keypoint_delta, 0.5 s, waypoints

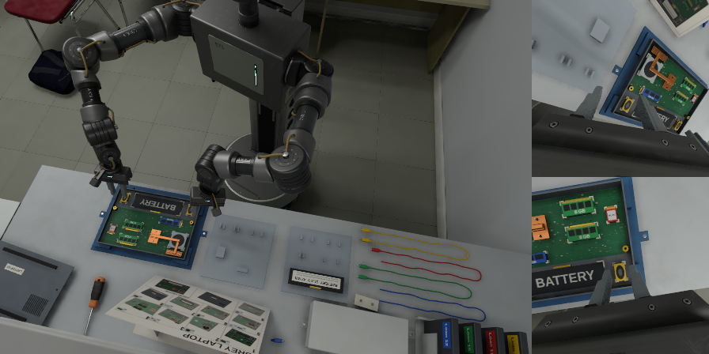R -540 1161 499, -11 94 -31, -99 -8 13, 31. L -211 1126 406, -25 94 -23, -96 -27 -8, 62. Base. Camera 1239, 0 90 44, 100 0 0

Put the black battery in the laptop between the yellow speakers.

R503476500492502504492496498 L652486403544508458515503539 B500500500
